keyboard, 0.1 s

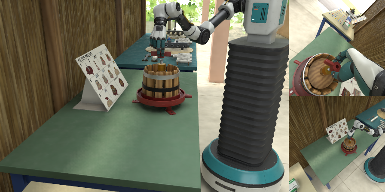R 85 285 1335, 0 100 0, -18 0 -98, 26, tips 15 24 124, 24 65 126, 6 67 125, -10 43 56, -22 42 51. Base. Camera 560, 0 36 93, 100 0 0

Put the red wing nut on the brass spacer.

> x15
